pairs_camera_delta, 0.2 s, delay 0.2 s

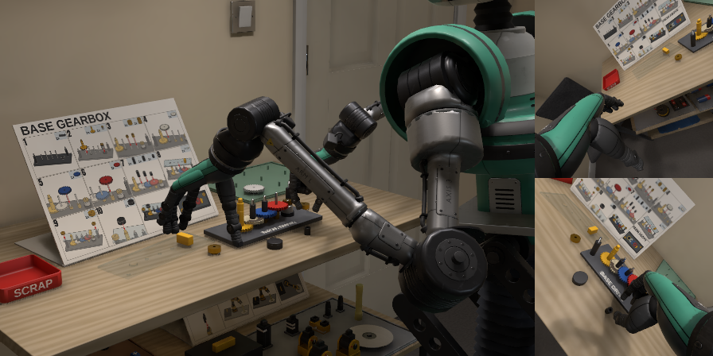R 87 59 1631, 0 96 27, -89 -13 44, 13, tips 15 27 124, 15 67 125, 7 43 74, -10 40 64, -21 39 58. L -93 84 1169, 0 96 28, 80 16 -57, 96, tips 15 12 123, 21 -106 124, 4 -106 125, -13 -107 122, -28 -104 102. Base. Camera 580, 0 -96 -28

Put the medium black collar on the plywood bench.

R: position x=-56 y=-56 z=+9 rotation rx=+0.0 ry=+0.0 rz=-0.2 grip=-1 thumb thumb_x=+0 thumb_y=+1 thumb_z=+0 index index_x=+0 index_y=+0 index_z=+0 middle middle_x=+0 middle_y=+0 middle_z=+0 ring ring_x=+0 ring_y=+0 ring_z=+2 little little_x=+0 little_y=+0 little_z=+1 | L: position x=+0 y=+0 z=+0 | base forward=+0 left=+0 turn_left=+0.0
